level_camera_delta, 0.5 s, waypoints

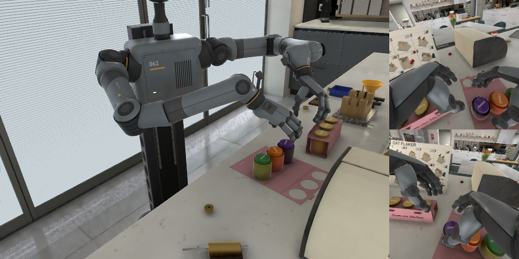R 277 462 896, 40 85 33, 65 -1 -76, 74, tips 17 2 124, 28 92 125, 6 92 125, -17 92 121. L 353 432 925, -32 89 -32, -75 -2 67, 54, tips 17 -12 124, 27 -82 125, 6 -83 124, -16 -83 121. Base. Camera 587, -2 45 89, 100 5 0

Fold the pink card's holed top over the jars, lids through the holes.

R468494501494500501474t500513500i499485500m500485500r501485500 L486504468503505499473t500486500i499516500m500516500r501516500 B500500500
